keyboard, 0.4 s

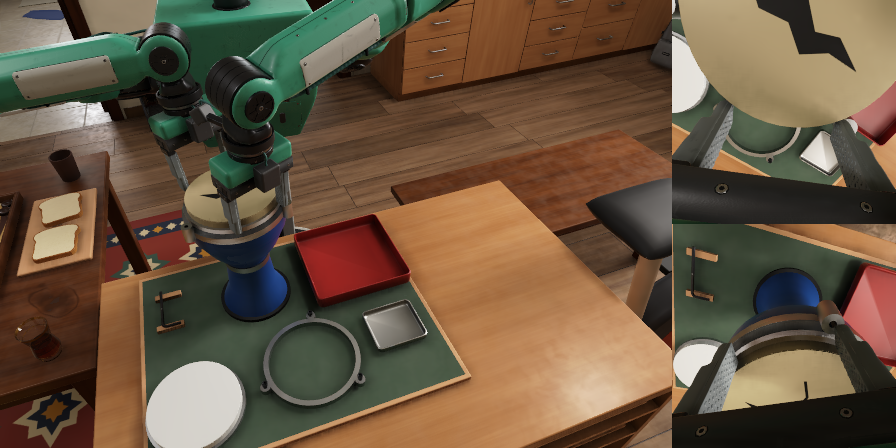R -246 469 655, 7 100 -6, 72 -1 69, 80. L -139 469 544, -6 100 7, 72 -1 69, 80. Base. Camera 753, -3 68 74, 100 4 0

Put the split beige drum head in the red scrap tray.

R> r1 x13 L> x13
